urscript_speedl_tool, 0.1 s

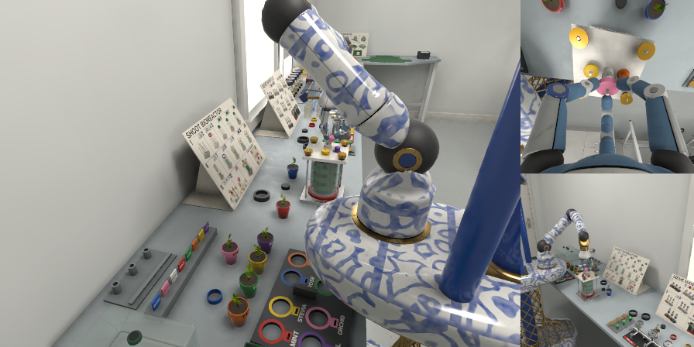R 215 366 920, 0 100 0, 62 0 78, 26, tips 0 -21 146, 19 13 145, -17 9 145. Base. Camera 602, -1 48 88, 100 2 0

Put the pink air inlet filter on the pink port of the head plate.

speedl(in_tool([0.004, 0.002, 0.009, 0.00, 0.00, 0.00]), a=5)
rq_move(235)
set_thumb([0.000, 0.000, 0.000])
set_index([0.000, 0.000, 0.000])
set_middle([0.000, 0.000, 0.000])
set_base([0.000, 0.000, 0.00])
